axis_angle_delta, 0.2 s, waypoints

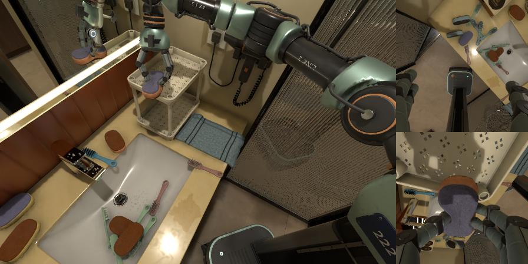R 393 -653 1151, 9 36 -93, -92 39 6, 31, tips 0 -25 146, 12 25 147, -12 20 147. L 623 -6 1355, 0 0 -100, 0 -100 0, 126, tips 0 75 145, 12 -74 147, -12 -74 147. Camera 455 -145 1561, -27 -53 -80, -95 29 12

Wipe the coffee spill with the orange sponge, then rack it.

right position: -2.1 -4.7 -0.7; rotation: 0.02 -0.53 -0.85 4.7; gripper: 1.2; thumb: 0.0 1.6 -0.5; index: 0.0 -1.3 -0.3; middle: 0.0 -1.1 -0.3
left position: 0.0 0.0 0.0
